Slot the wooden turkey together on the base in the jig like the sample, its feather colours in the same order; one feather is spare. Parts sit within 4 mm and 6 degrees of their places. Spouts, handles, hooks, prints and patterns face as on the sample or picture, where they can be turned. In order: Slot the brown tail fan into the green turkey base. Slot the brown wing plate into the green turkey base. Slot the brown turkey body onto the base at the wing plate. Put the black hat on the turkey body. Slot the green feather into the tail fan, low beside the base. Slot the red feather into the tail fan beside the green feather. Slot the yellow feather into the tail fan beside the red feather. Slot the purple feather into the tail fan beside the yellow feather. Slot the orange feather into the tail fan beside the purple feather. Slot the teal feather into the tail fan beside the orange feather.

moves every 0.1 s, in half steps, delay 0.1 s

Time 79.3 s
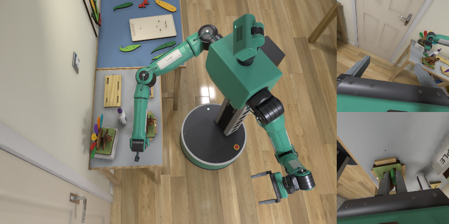C567 R464906376499591542400500496016e475829442 L605831291412546487476480595110e672883346

R501452510492500501500
R499460532490500501500
R497464551488500499500
R497468573484500498500
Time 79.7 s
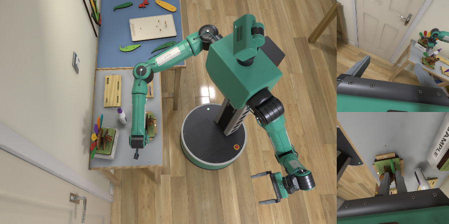C567 R463896378498593538400499496016e470824448 L605831291412546487476480595110e672883346

R497470589480500498500
R496472599476502498500
R496476599472502499509
R496480599472500499500
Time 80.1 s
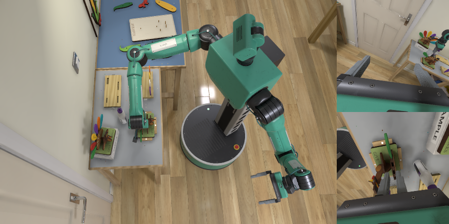C567 R462889398499598520400500496016e461820484 L605831292412546487476480595110e672883346

R496482601472500497500
R496484601470500497500
R496486601468500499500
R496488599466500497500
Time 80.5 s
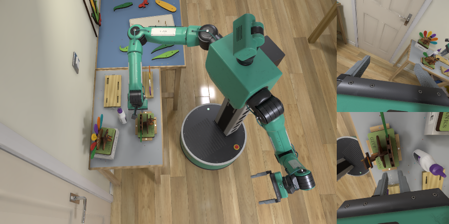C567 R461885417500600500400500496025e463819510 L605831292412546487476480595110e672883346

R496490599468500497500
R496492599468500497500
R497494597466500497500
R496496599466500499500
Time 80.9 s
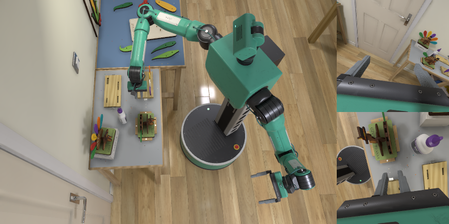C567 R460883439501597475400500496025e477816544 L605831292412546487476480595110e672883346

R496496599468500499500
R498500599468500497500
R497502597468500497500
R495506597468500497500
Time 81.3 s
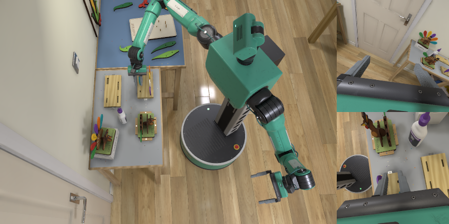C567 R459882461502587451400500496025e498807567 L605831292412546487476480595110e672883346

R495510597470500499500
R495516597472500499500e553474531
R495524593472500499500e538488520
R496532585474498501500e521502512
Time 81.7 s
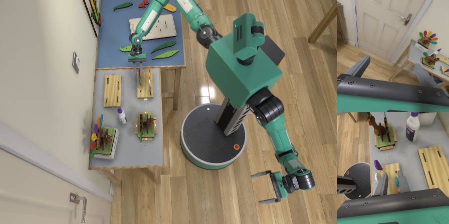C567 R457885483503574433400501497025e513798577 L605831292412546487476480595110e672883346

R497540577478498500500
R497540555482500502500
R499540534488500501500
R501536512492500501500
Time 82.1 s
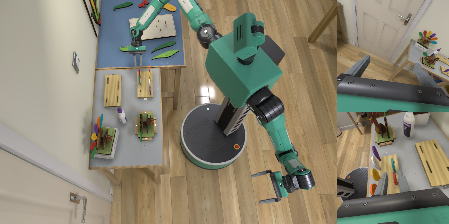C567 R456894500503561421400500497025e515799578 L605831292412546487476480595110e672883346

R502528498494500501500
R503516494
hold
hold
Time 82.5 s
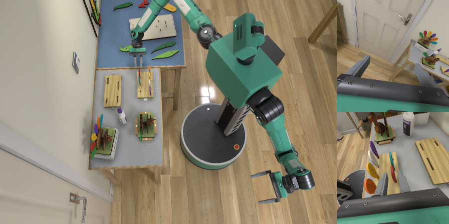C567 R456901501503557418400500497025e511802576 L605831292412546487476480595110e672883346

hold
R503508486
R503520474500498500500
R505522469
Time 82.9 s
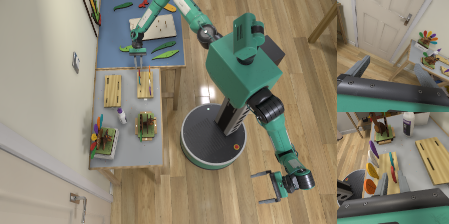C567 R456902500503558418400500497025e510802576 L605831292412546487476480595110e672883346

R503518474
R502510484
hold
hold
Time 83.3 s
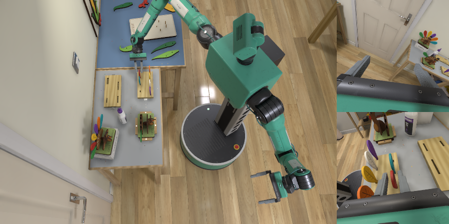C567 R456906495504558418400500496025e506804573 L605831292412546487476480595110e672883346

R502496502500500500476
R502498500
R502498500
hold
